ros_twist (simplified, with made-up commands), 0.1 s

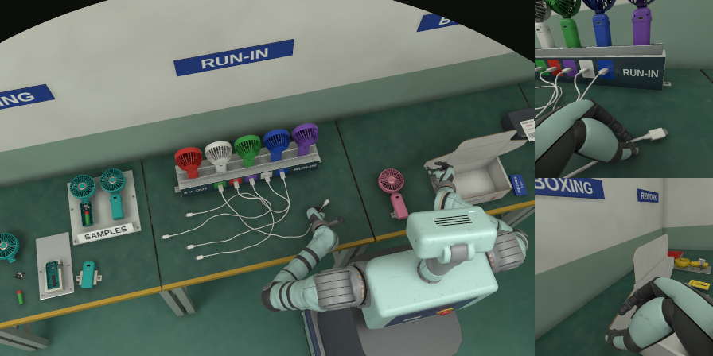R 392 -248 255, 75 25 -62, 31 -95 -1, 14, tips 13 21 105, 13 58 105, 6 37 62. L 404 123 11, 41 -51 -76, -78 -62 0, 0, tips 14 -32 105, 14 -49 106, 5 -37 59. Base. Camera -229 516 1894, 39 -11 -91, -23 -97 2

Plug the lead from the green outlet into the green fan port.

right_twist: {linear: {x: 0.000, y: 0.000, z: 0.000}, angular: {x: 0.00, y: 0.00, z: 0.00}}
right_gripper: {position: 0.014}
right_thumb: {thumb_x: 0.000, thumb_y: 0.000, thumb_z: 0.000}
right_index: {index_x: 0.000, index_y: 0.000, index_z: 0.000}
right_middle: {middle_x: 0.000, middle_y: 0.000, middle_z: 0.000}
left_twist: {linear: {x: -0.004, y: 0.009, z: 0.046}, angular: {x: -0.16, y: -0.15, z: 0.02}}
left_gripper: {position: 0.014}
left_thumb: {thumb_x: -0.003, thumb_y: 0.021, thumb_z: -0.008}
left_index: {index_x: 0.000, index_y: 0.000, index_z: 0.000}
left_middle: {middle_x: 0.000, middle_y: 0.010, middle_z: 0.001}
cmd_vel: {linear: {x: 0.000, y: 0.000}, angular: {z: 0.00}}
